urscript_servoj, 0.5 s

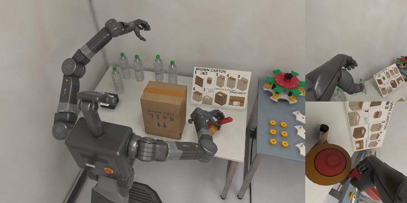R joints 45 57 -57 83 11 -69 21, 528 -544 900, -8 -76 -64, 100 -4 -8, 16, tips 15 29 124, 19 61 125, 4 59 125, -11 56 119, -27 56 109. L joints 126 9 -82 52 87 -61 52, 603 -52 1477, 31 -48 -82, -92 6 -38, 58, tips 15 -10 124, 21 -83 125, 4 -84 125, -12 -85 121, -27 -83 111. Torso joints 357. Base. Camera -554 -508 2228, 64 25 -73, 30 -95 -7
servoj([0.7826, 0.9907, -1.0011, 1.4443, 0.1855, -1.1973, 0.3583]) # right
rq_move(212) # right
set_thumb([0.015, 0.029, 0.124]) # right
set_index([0.019, 0.061, 0.125]) # right
set_middle([0.004, 0.059, 0.125]) # right
set_ring([-0.011, 0.056, 0.119]) # right
set_little([-0.027, 0.056, 0.109]) # right
servoj([2.1958, 0.1593, -1.4258, 0.9161, 1.5178, -1.0588, 0.9060]) # left
rq_move(101) # left
set_thumb([0.015, -0.010, 0.124]) # left
set_index([0.021, -0.083, 0.125]) # left
set_middle([0.004, -0.084, 0.125]) # left
set_ring([-0.012, -0.085, 0.121]) # left
set_little([-0.027, -0.083, 0.111]) # left
set_torso([0.357])
set_base([0.000, 0.000, 0.0000])

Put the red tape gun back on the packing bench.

servoj([0.8018, 0.8481, -0.9180, 1.2739, 0.2067, -1.3600, 0.5586]) # right
rq_move(252) # right
set_thumb([0.013, 0.058, 0.113]) # right
set_index([0.020, 0.043, 0.118]) # right
set_middle([0.005, 0.052, 0.122]) # right
set_ring([-0.011, 0.054, 0.118]) # right
set_little([-0.027, 0.057, 0.109]) # right
servoj([2.1962, 0.1596, -1.4256, 0.9171, 1.5179, -1.0589, 0.9065]) # left
set_ring([-0.012, -0.084, 0.121]) # left
set_little([-0.027, -0.086, 0.109]) # left
set_base([0.000, 0.000, -0.0001])
